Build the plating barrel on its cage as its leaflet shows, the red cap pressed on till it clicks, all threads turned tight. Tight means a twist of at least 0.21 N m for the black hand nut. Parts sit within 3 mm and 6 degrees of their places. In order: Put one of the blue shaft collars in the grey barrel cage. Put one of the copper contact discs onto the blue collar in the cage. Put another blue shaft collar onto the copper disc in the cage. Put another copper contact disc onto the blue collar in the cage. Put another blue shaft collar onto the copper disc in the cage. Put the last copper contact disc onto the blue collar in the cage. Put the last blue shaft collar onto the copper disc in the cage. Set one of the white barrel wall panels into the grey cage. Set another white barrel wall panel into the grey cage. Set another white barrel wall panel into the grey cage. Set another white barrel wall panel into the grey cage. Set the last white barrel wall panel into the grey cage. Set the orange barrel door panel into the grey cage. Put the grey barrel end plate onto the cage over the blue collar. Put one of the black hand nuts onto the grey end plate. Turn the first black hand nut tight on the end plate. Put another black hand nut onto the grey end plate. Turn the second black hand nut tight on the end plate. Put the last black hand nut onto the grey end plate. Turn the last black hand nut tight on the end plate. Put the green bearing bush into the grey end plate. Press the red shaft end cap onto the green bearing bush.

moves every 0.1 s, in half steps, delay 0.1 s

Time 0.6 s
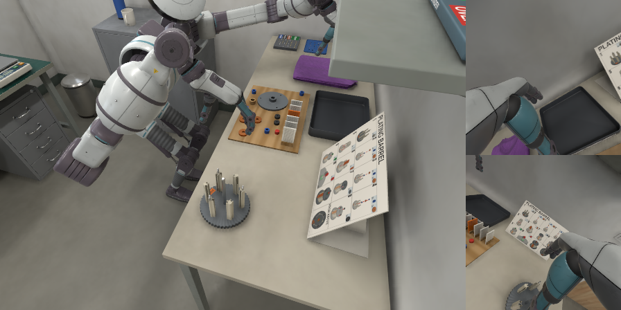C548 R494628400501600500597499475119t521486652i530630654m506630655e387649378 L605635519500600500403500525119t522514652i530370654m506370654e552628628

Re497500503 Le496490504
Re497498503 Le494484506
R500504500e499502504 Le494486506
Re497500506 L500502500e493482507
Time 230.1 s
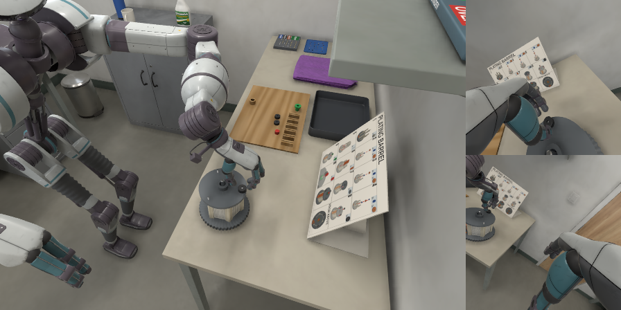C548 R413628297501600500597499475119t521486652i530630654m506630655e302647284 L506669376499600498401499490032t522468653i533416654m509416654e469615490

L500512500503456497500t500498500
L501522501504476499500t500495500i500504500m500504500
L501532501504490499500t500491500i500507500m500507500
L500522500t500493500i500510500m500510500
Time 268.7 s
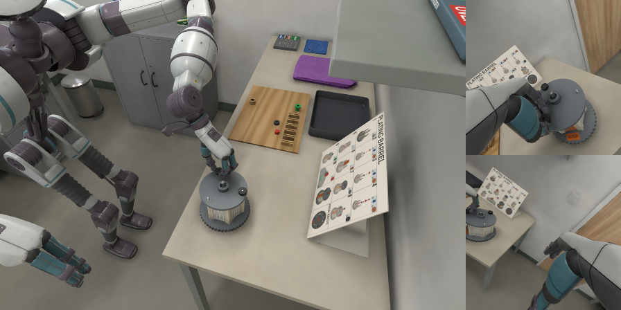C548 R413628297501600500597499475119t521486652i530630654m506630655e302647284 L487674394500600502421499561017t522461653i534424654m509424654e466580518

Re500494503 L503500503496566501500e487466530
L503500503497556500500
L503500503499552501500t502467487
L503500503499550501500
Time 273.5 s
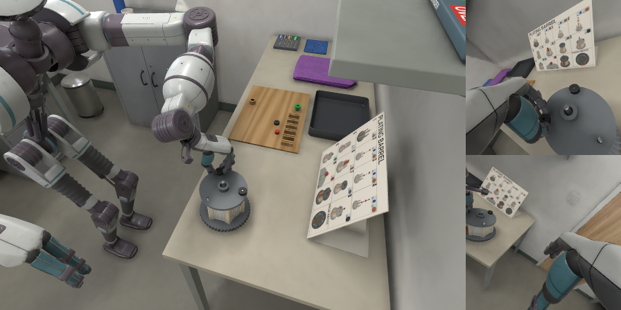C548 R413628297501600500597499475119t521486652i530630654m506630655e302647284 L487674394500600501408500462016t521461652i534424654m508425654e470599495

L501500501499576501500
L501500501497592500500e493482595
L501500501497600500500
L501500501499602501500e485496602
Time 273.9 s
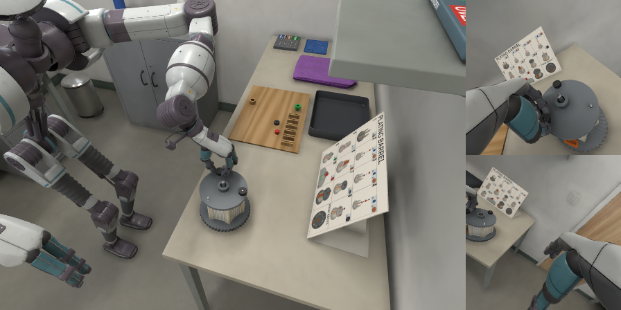C548 R413628297501600500597499475119t521486652i530630654m506630655e302647284 L487674394500600501403500525016t521461652i535424654m508425654e468595513

L501500501497596503500e483492588
L501500501496584501500e484482564
L499500501497576503500e489476540
L499500501497568503500e491478525
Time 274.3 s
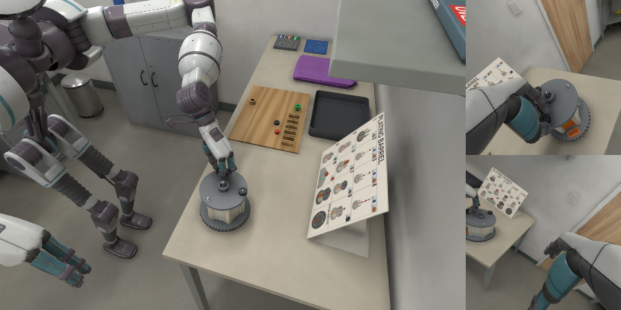C548 R413628297501600500597499475119t521486652i530630654m506630655e301647284 L487674394501600502438499579016t521461652i535424654m508425654e466591526

L501500501497560503500
L501500501497554503500
L501500501499554501500
L501500499499554501500e503546506
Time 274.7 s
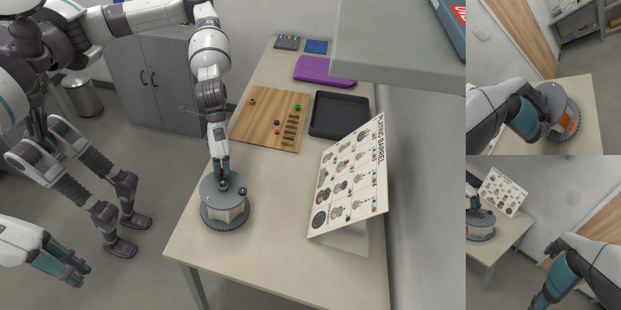C548 R413628297501600500597499475119t521486652i530630654m506630655e301647284 L487674394501600500477500597016t521461652i535424654m508425654e465590528

L501500499500554503500e504582504
L503500500500556503500e504602493
L503500500501560501500e504594479
L500500500501564501500
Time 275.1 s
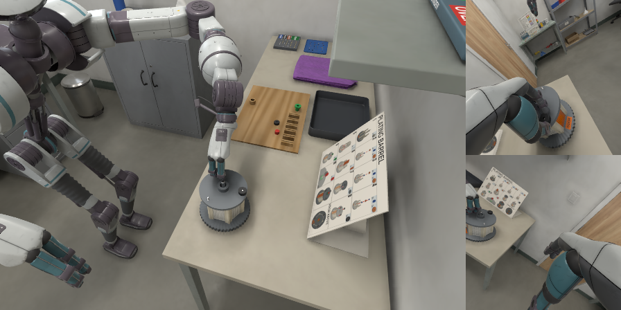C548 R413628297501600500597499475119t521486652i530630654m506630655e301647284 L488674394501600500519500598016t522461652i535424654m508425654e466609527

L500500500501562501500t502482495i497510497m500508497
L500500500501548501500t500498500i500501500m500501500
L500498500t500501500i500499500m500499500
L500494500501492501500e500488503
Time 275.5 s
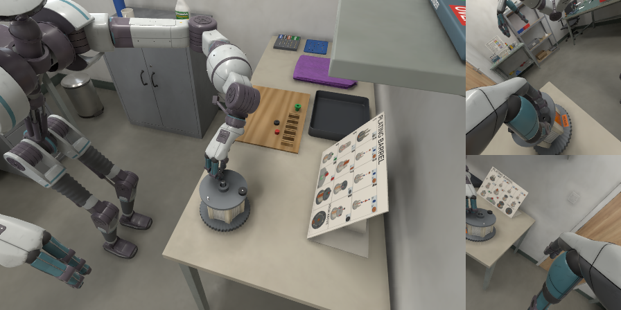C548 R413628297501600500597499475119t521486652i530630654m506630655e302647284 L488674394500600500551500586019t522463653i535422655m508424655e467615520

L500488503501466501500t500500499i500500499m500499499e497470525
L500478503500444500500t500500499i500499499
L499476501500432500500t500504500i500496500m500496500
L497480500499432499500t500505500i499493500m500493500
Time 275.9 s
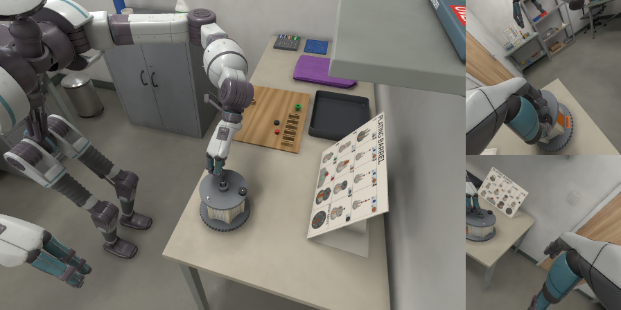C548 R413628297501600500597499475119t521486652i530630654m506630655e302647284 L488671394499600501517499599022t522464652i535421654m508422654e466607527

L497488500499436499500t500505501i499495501e493448530
L499490499499438499500i499498500e494454520
L499492499500436500500e496496516
L497496500500434500500m501500501e499528504
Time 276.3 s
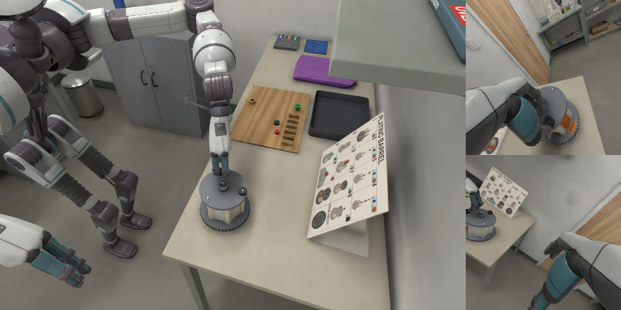C548 R413628297501600500597499475119t521486652i530630654m506630655e302647284 L488668394499600501470499595032t521469653i534416655m508416654e465601531

L497500500499432499500
L499498499500430497500
L497498497500422497500
L497500494500414497500e514502443
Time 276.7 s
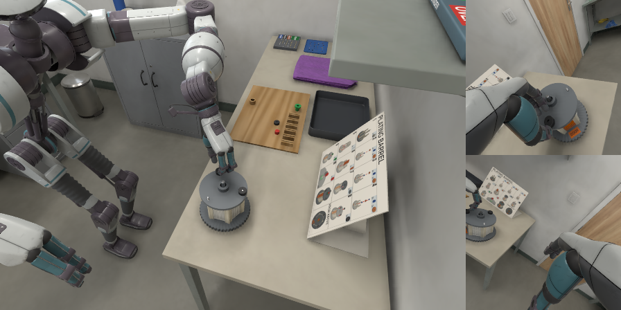C548 R413628297501600500597499475119t521486652i530630654m506630655e302647284 L487668394499600500425499566032t521469653i534416654m509416655e466604528

L499500496501406499500
L499498496501394499500e519502397
L499500496503392497500
L499500496506404497500e510506388
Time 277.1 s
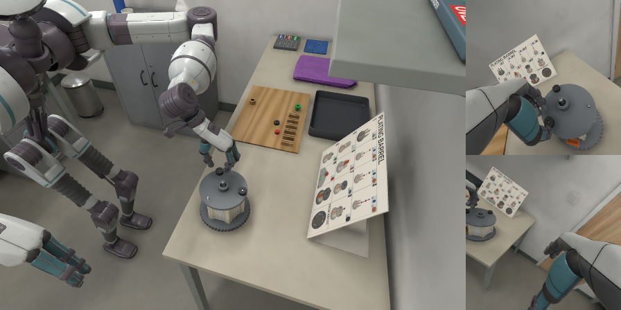C548 R413628297501600500597499475119t521486652i530630654m506630655e302646284 L487668394499600498400499498032t521469653i534416654m509416655e469606510

L500506497504422499500e506486407
L500510497504444499500e503468429
L499520499504466499500t500497500i499503500m500504500e500468449
L500526500503484497500t500493500i499506500m500508500e499466467
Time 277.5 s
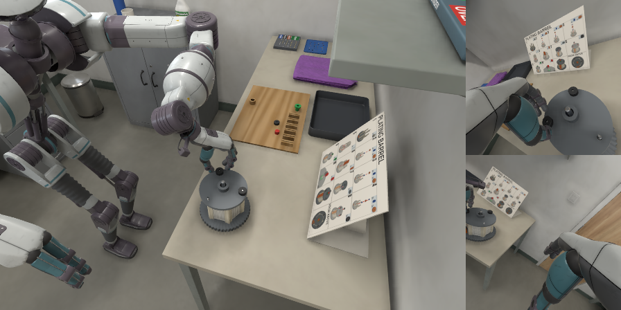C548 R413628297501600500597499475119t521486652i530630654m506630655e302646284 L487671393499600500410499456031t522468653i534416655m509417655e470602495

L499526501t500490500i500509500m500506500e499474482
L500514500t500491500i500505500m500506499e500488494
Lt500502500m500501499e500496500
Lt501490496i499504498m499507497
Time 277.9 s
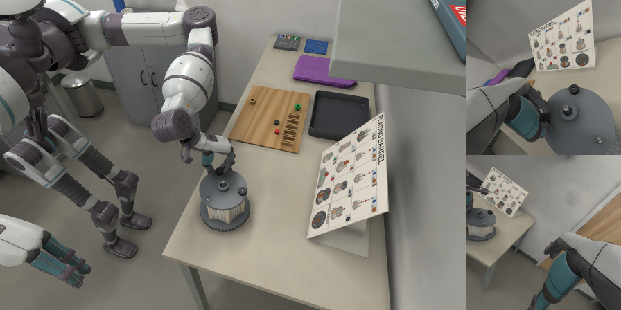C548 R413628297501600500597499475119t521486652i530630654m506630655e301647284 L487674394500600500411500454020t521463654i534422655m510422655e470599493

Lt503477492i498511496m499513495
L500502500t504465486i498516494m499517492
Lt504466487m499516493
L500500500500510500500
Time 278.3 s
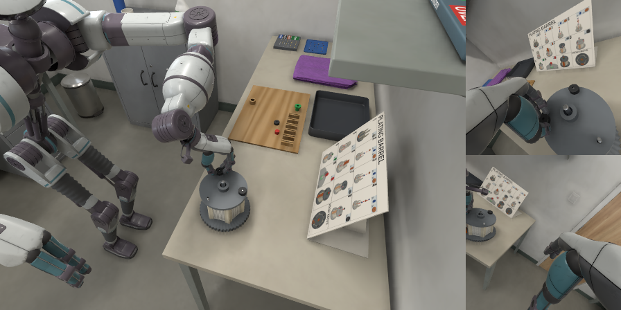C548 R413628297501600500597499475119t521486652i530630654m506630655e301647284 L487674394500600500411500454017t522461652i534424654m510424654e470599493

L500500500499524501500
L501500501499544501500e500486545
L501500501500562500500
L501500501500580500500e495482581
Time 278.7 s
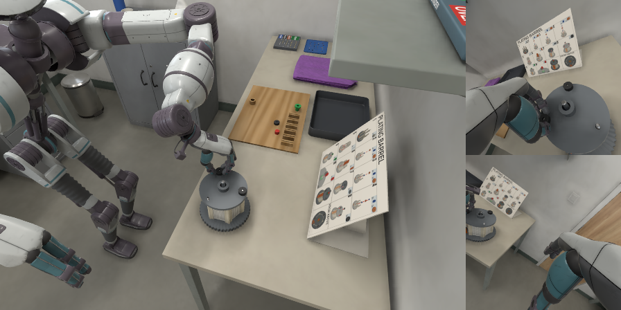C548 R413628297501600500597499475119t521486652i530630654m506630655e302647284 L487674394500600501401500483017t522461653i534424654m509424654e470596501

L501500501499592501500
L501500501497598503500e487492600
L501500501496598501500
L501500501496588501500e484494572
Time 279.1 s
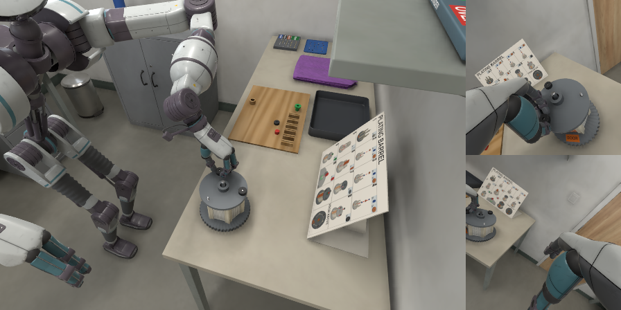C548 R413628297501600500597499475119t521486652i530630654m506630655e302647284 L487674394500600502414499551017t522461653i534424654m509424654e467594520

L501500501496578501500e486476551
L501500501497572503500
L501500501499564501500e493480518
L501500501499556501500
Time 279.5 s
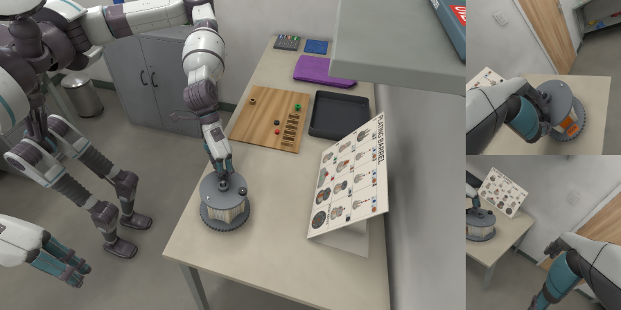C548 R413628297501600500597499475119t521486652i530630654m506630655e301647284 L487674394501600501453499588016t522461653i534424654m509424654e465589527

L503500500497552503500
L503500500497552503500
L503500500499554501500e504560501
L501500499500554503500e504594501
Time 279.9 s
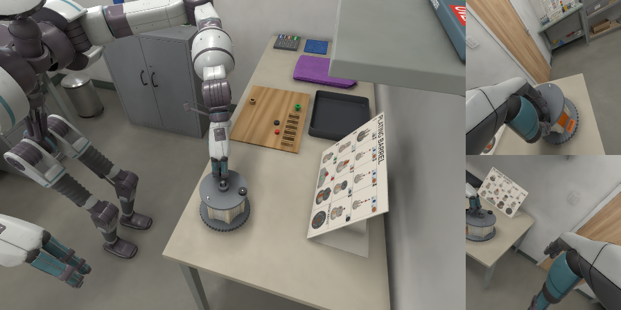C548 R413628297501600500597499475119t521486652i530630654m506630655e301647284 L487674394501600500491500600016t522461653i534424654m509424654e465595528

L501500499500556503500e504608490
L501500499501564501500e503618472
L501500499501574501500e502614448
L501500499500578503500
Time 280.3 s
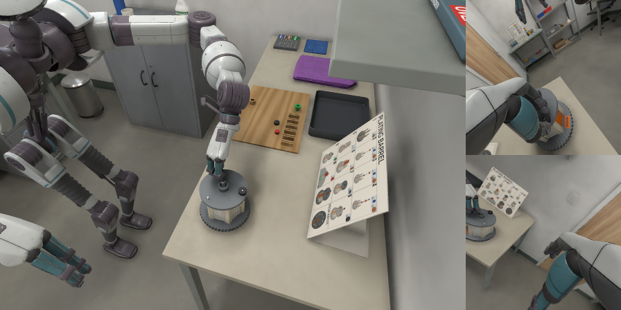C548 R413628297501600500597499475119t521486652i530630654m506630655e301647284 L488674394501600500538500593016t523461653i535424654m509424654e466618523

L501502499501576501500
L501500499501564501500t501482494i498509497m499509496
L501500499501548501500t500499500i500501500m500501500
L501498499t500501500i500499500m500499500
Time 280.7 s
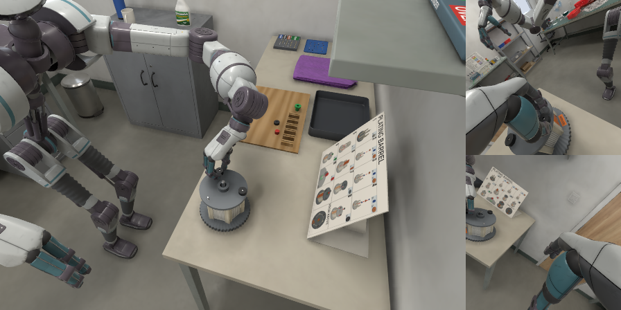C548 R413628297501600500597499475119t521486652i530630654m506630655e301646284 L488674394500600499576501565018t523462653i535423654m509424654e467623510

L500494500503494500500
L500488500503468500500t499500500m500499500e498484533
L500478500501444499500t499501500i500500499e496478555
L499474501500430500500t500504500i500496500m500496500e494464571
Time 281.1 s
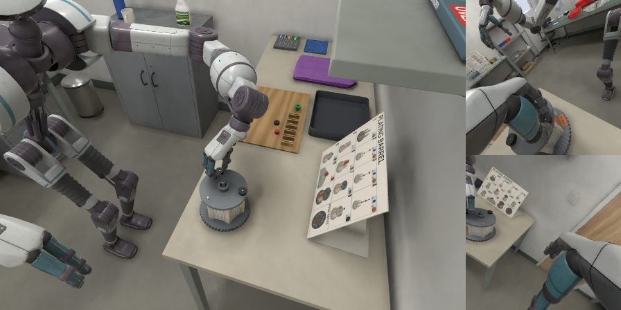C548 R413628297501600500597499475119t521486652i530630654m506630655e302647284 L488672394500600501561499579021t523463653i535422654m509422655e467621515

L497480503499424501500t499505500i499494500m500494500e491456574
L497486503499422501500e490456566
L499488501497426500500e490460555
L497496500499432499500e491466540
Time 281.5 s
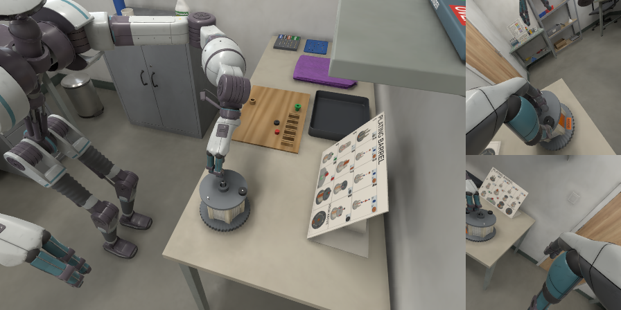C548 R413628297501600500597499475119t521486652i530630654m506630655e302647284 L488669394499600501509499600031t522468653i534416654m509416655e465611528

L497498500499436499500
L499498499499436499500e497456514
L499502501499436499500
L497500500499436499500e501478496
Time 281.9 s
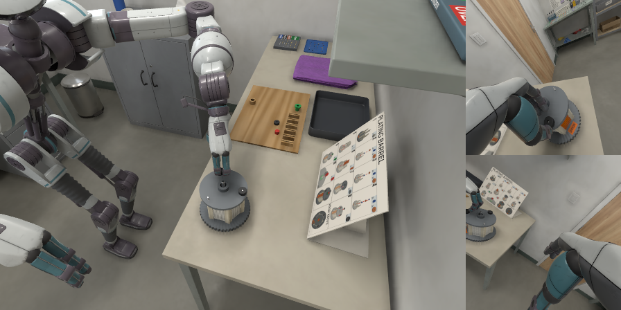C548 R413628297501600500597499475119t521486652i530630654m506630655e301647284 L488668394500600501462499592031t522468653i534416654m509416655e465603531

L497500500500434500500
L499498499501426499500
L500500497501418499500e513502453
L500500497501410499500
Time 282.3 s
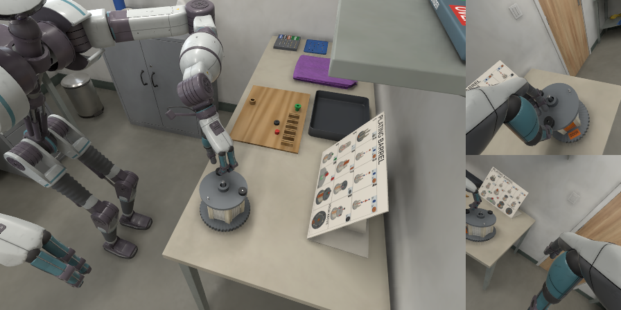C548 R413628297501600500597499475119t521486652i530630654m506630655e301646284 L487669394499600500420499559032t522468653i534416654m509416655e466603526

L499500496503402497500e519500411
L499502496503402497500
L500500497503412497500e512504404
L499506499504430499500
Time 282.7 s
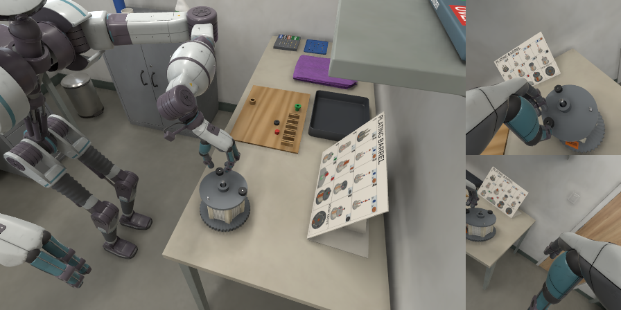C548 R413628297501600500597499475119t521486652i530630654m506630655e301646284 L487669394499600498400499494032t522468653i534416654m509416655e469605508

L499512499504450499500
L499524501504470499500t499497500i500502500m500504500
L500528500t499493500i500505500m500507500
L500526500t500490500i500509500m500510500e500506492
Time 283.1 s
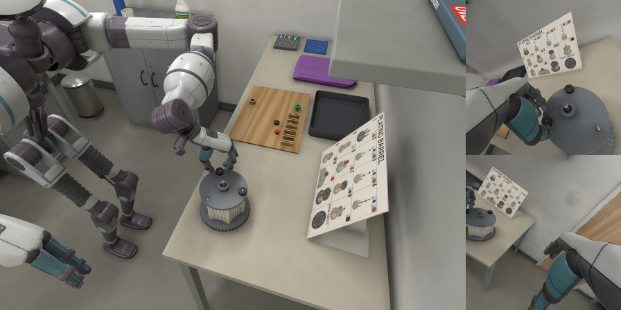C548 R413628297501600500597499475119t521486652i530630654m506630655e301646284 L487673394500600500405500470026t521465653i534418654m509419655e470609500

Lt500496500i500510500m500506499
Lt500502500i500504500m500500499
Lt501494498m500504498
Lt502480494i498506497m499511496
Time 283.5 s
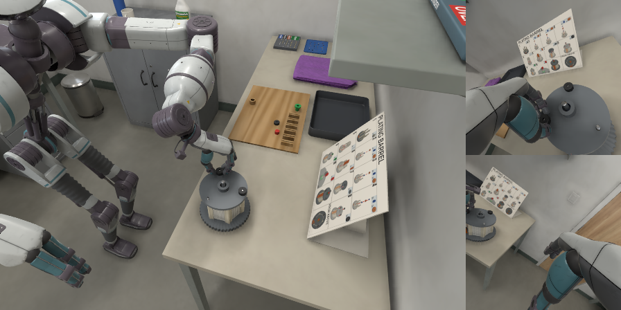C548 R413628297501600500597499475119t521486652i530630654m506630655e301647284 L487674394500600500405500470021t521464653i534424655m509422654e470608500

L500502500500506500500t503468489i497512495m499516494
L500502500500518500500t503475492i498510496m499513495
L500500500500536500500
L501500501499554501500t502476492i499510497e497486557
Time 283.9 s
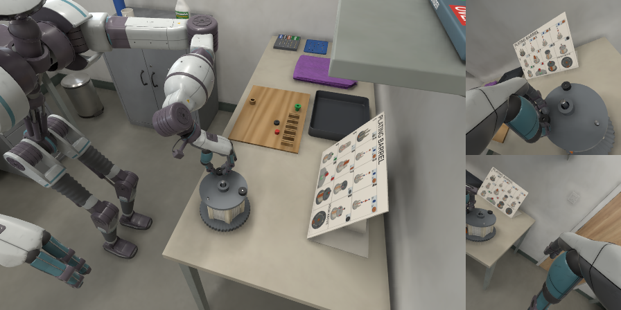C548 R413628297501600500597499475119t521486652i530630654m506630655e301647284 L487674394500600501401500484017t522462653i533424654m509424654e469608503

L501500501499572501500t502474492i498511497
L501500501499588501500t502471490i498513496m499514494e488488590
L501500501497594500500t502468488i498514495m499515493
L501502501496594501500t502466487i498516495m499516493e483492585
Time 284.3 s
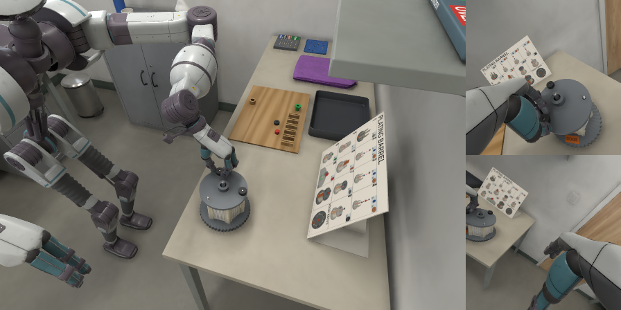C548 R413628297501600500597499475119t521486652i530630654m506630655e302647284 L487674394500600502410499544017t522461653i534424654m508424654e467605520

L501500501497588503500m500516493e486476565
L501500501497578503500t502467487e489470542
L503502500497570503500
L503502500497566503500
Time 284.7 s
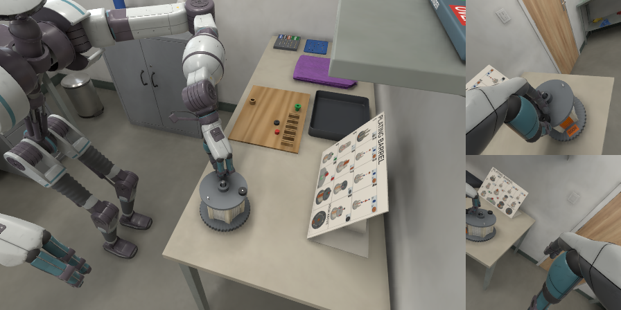C548 R413628297501600500597499475119t521486652i530630654m506630655e301647284 L487674394500600501450499587016t522461653i534424654m509424654e465600529

L503502500497562503500
L503502500499560501500t501468487i497514494m499516493
L503502500499560501500
L503502497500564503500t501469488m499515493e503568483
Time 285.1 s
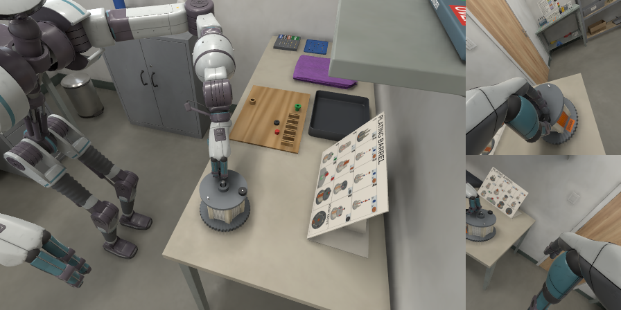C548 R413628297501600500597499475119t521486652i530630654m506630655e301647284 L487674394501600500494500600016t522461653i534424654m509424655e465603529

L503502497500566503500e502602470
L503500497500568503500t501467487i498515495m499516493e500612455
L503502497501570501500e502582442
L501502499501566501500t500476492i498511496m499512495
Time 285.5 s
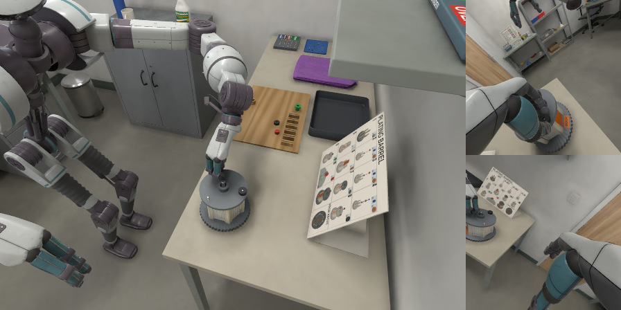C548 R413628297501600500597499475119t521486652i530630654m506630655e301647284 L488674394500600500544500590016t522461653i534424654m509424655e465623521

L501502499501552501500t500493498i499503499m500504499
L501500499501532501500t500501500i499500500m500500499
L501496499501502501500i500499500m500499500
L500490500501472501500t499500500m500499500
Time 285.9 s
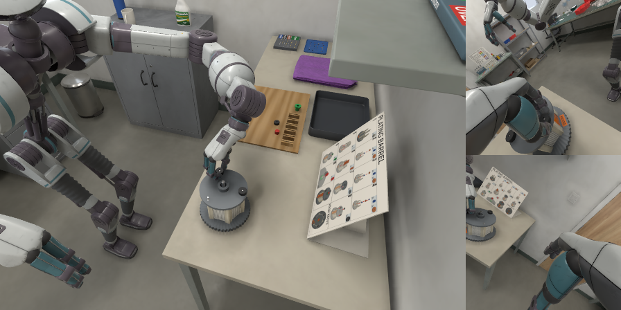C548 R413628297501600500597499475119t521486652i530630654m506630655e302647284 L488674394500600500563500578020t523463653i534422654m509423655e466625515

L500480500503446500500t499500500i500499500m500499500e494478551
L499474501501428499500t500502500i499497500m500497500e494460562
L499478501499426499500t500506500i499493500m500493500e493450564
L497486503497430500500t499505500i500495500m500494500e493454552
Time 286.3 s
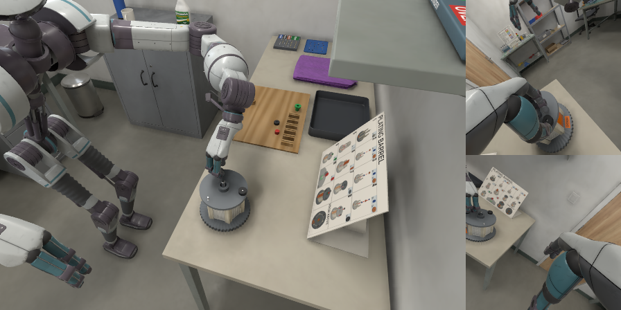C548 R413628297501600500597499475119t521486652i530630654m506630655e302647284 L488670394500600501521499598026t522465653i533419654m509419655e465618526

L499490501497430500500e494462537
L497494500497432500500e496454530
L497496500499434499500
L497496500500434500500
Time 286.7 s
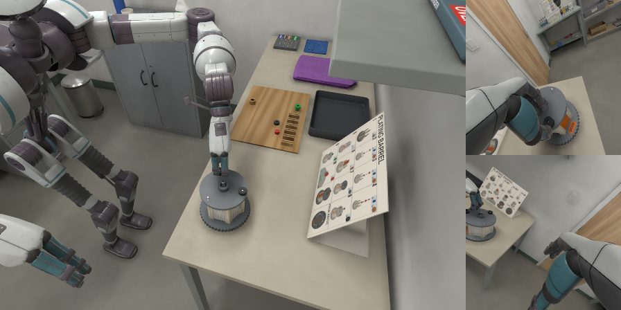C548 R413628297501600500597499475119t521486652i530630654m506630655e302647284 L488669394500600501471499596032t522468653i534416654m509416655e464609532

L499500499500430500500
L499500499501426499500e507496479
L499502499501422499500
L499500499501416499500e513504448
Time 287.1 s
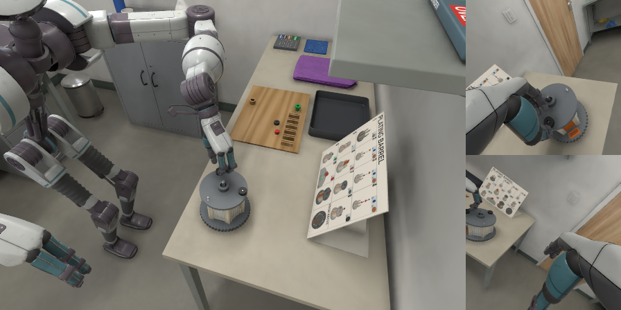C548 R413628297501600500597499475119t521486652i530630654m506630655e302647284 L487668394499600500425499567032t522468653i534416654m509416655e465609528

L497500497501406499500e517500424
L499500496503398497500
L500502497503404497500e515512395
L500504497504418499500
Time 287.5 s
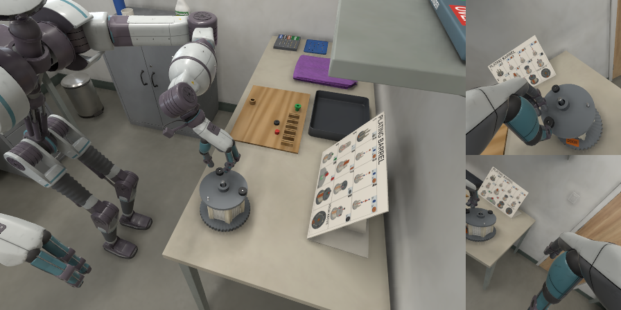C548 R413628297501600500597499475119t521486652i530630654m506630655e301646284 L487669394499600498400499502032t522468653i534416654m509416655e469611511

L500508497504438499500e506504426
L499518499504458499500t500497500i500501500m500503500e503496443
L499526501504480499500t500493500i500505500m500506500e502498467
L499530501t500490500i500508500m500509500e500506486
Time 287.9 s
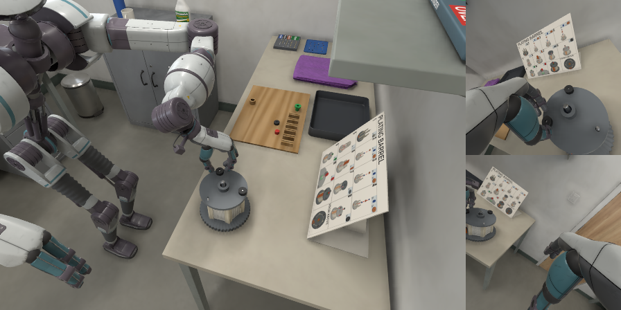C548 R413628297501600500597499475119t521486652i530630654m506630655e302646284 L487672393500600499405499470028t522466653i534417654m509418655e469611500

L499520501t500495500i500510500m500506500
Lt500501500i500505500m500501500
Lt500492498i499502499m500504498
Lt502478493i498507497m499510495
L500502500500502500500t503466487i497513495m499516493
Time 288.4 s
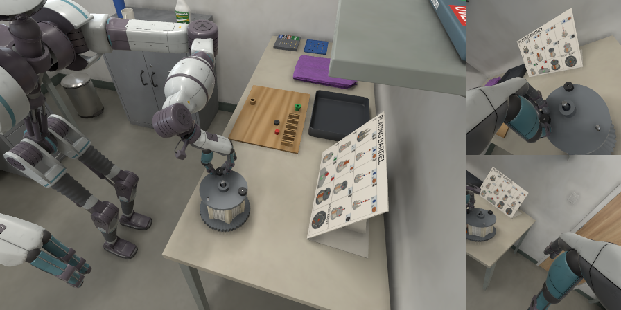C548 R413628297501600500597499475119t521486652i530630654m506630655e302647284 L487674394500600500405500470019t522462653i534422655m509422655e469612500

L500502500500512500500t503469488m499515493
L501500501500528500500t502477492i498510496m499511495
L501500501500548500500t502474491i498512496m499513495
L501500501500566500500t502476491i498511496m500512495e495484566
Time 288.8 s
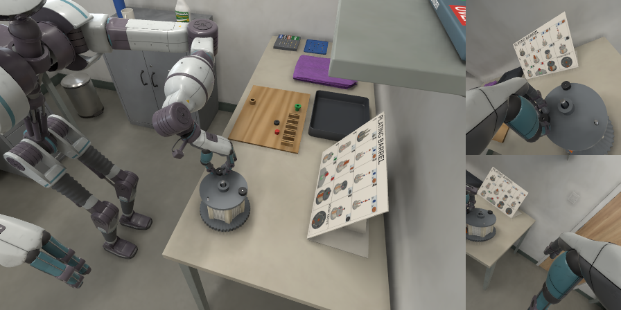C548 R413628297501600500597499475119t521486652i530630654m506630655e301647284 L487674394500600501401500484017t522460653i533422654m508423654e469611505

L501500501499582501500t502472490i498513496m500513495
L501500501497594503500t503469488i498514495m500515494e485486596
L503500503496596501500t503467487i498515495m499516493
L501500501496592501500e484482572
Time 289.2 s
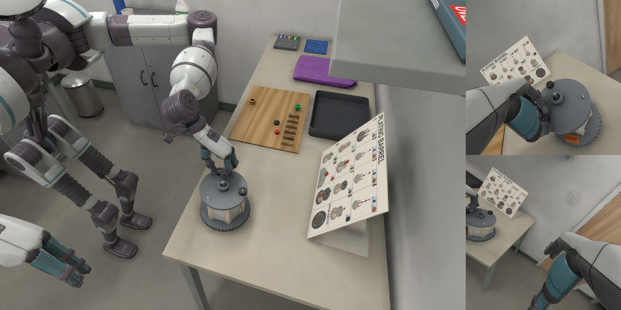C548 R413628297501600500597499475119t521486652i530630654m506630655e302647284 L487674394500600502411499545017t522460653i534423654m509423654e467608523

L503500500496582501500e488470548
L503500500496572501500
L503500500497568503500
L504500499499564501500
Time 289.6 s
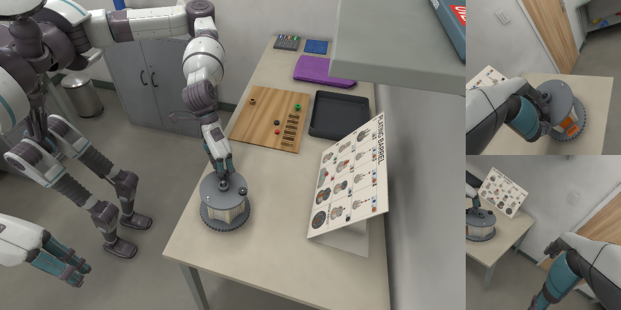C548 R413628297501600500597499475119t521486652i530630654m506630655e302647284 L487674394500600501451499587016t522460653i534423654m508423654e465603531

L504500499499562501500
L503500497499560501500
L503500497499562501500e503548483
L503500497499566501500e502586473
